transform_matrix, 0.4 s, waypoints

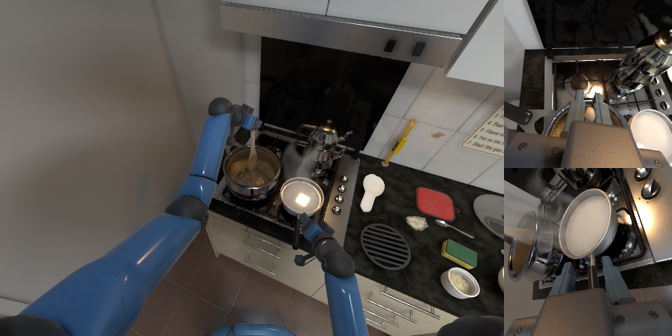R 463 -197 200, 82 8 -57, -32 -76 -56, 42. L 791 -15 366, 57 -48 -67, -64 -77 0, 14. Base. Head 0 50. Camera 108 0 911, 64 0 -77, 0 -100 0
right matrix: 0.478 -0.324 0.816 0.463 -0.645 -0.760 0.077 -0.197 0.596 -0.564 -0.572 0.200; gripper: 0.042
left matrix: 0.511 -0.641 0.573 0.791 -0.427 -0.768 -0.478 -0.015 0.747 -0.001 -0.665 0.366; gripper: 0.014
base: 0.000 0.000 0.000
head: 0.001 0.872

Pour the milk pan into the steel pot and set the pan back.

right matrix: 0.478 -0.323 0.817 0.463 -0.645 -0.760 0.077 -0.197 0.596 -0.564 -0.572 0.201
left matrix: 0.511 -0.640 0.574 0.778 -0.426 -0.769 -0.477 0.037 0.747 -0.002 -0.665 0.367; gripper: 0.000
head: 0.004 0.871
